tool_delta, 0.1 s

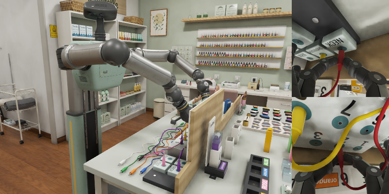R 273 386 924, 60 80 0, 7 -6 100, 6, tips 0 -12 144, 23 83 143, 0 11 146, -23 83 143. L 410 409 1143, 17 80 -58, 95 3 31, 6, tips 0 13 144, 23 -83 143, 0 -11 146, -23 -84 143. Base. Camera 1323, 0 23 97, 100 -1 0

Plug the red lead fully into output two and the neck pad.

R494501493500500500508t500494501i500515491m500504500r500519487 L494500493500500500508t500505501i500483489m500495500r500484489 B500500500
